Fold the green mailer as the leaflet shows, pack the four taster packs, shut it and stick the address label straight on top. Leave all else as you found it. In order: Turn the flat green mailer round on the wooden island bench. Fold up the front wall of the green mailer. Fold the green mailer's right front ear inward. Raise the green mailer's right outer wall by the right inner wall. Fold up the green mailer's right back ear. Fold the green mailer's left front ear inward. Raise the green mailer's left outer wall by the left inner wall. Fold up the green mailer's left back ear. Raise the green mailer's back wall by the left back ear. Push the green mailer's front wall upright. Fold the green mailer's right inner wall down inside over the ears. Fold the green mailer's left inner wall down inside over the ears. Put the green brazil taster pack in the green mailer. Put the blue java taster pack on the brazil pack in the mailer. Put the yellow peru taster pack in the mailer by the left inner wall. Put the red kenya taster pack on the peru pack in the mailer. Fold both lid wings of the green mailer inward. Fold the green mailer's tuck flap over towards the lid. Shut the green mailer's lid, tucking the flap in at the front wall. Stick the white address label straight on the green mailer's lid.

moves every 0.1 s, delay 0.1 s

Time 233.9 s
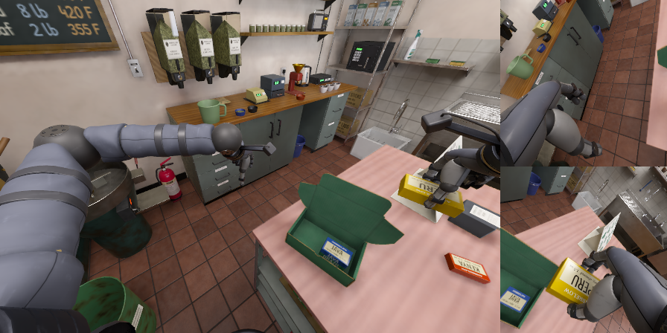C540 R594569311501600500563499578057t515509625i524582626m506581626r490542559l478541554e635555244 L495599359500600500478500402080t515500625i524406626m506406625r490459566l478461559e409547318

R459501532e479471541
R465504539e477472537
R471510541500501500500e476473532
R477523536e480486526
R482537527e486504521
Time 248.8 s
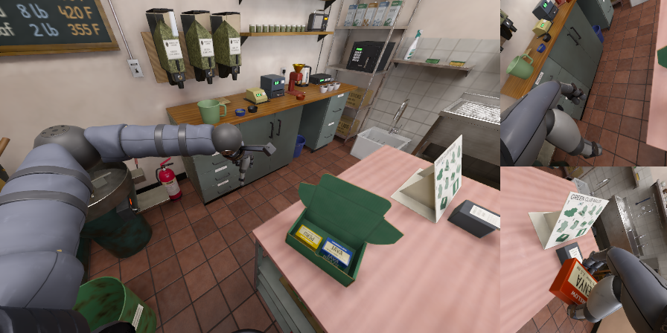C540 R685587312530594484548500588057t515508625i524580626m506580625r490541560l479540554e638554222 L495599359500600500478500402080t515500625i524406626m506406625r490459566l478461559e409547318

R472457505
R462467508500502500500
R454479510500503500500
R449490512
R448496512500502500500
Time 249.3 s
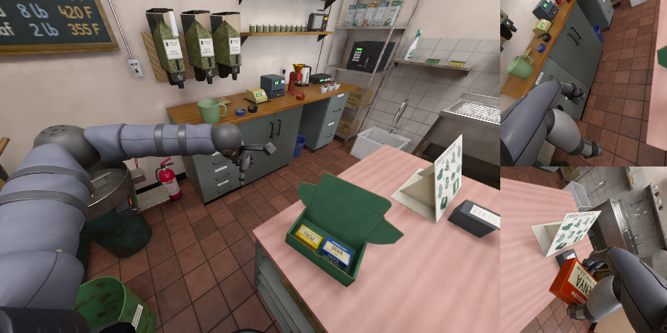C540 R666569316530594483551499586057t515508625i524580626m506580625r490541560l479540554e638549226 L495599359500600500478500402080t515500625i524406626m506406625r490459566l478461559e409547318

R447499511499503500500e498494515
R447500511499503500500e497492518
R447500512500503500500e495490523
R447500512
R447499511500502501500
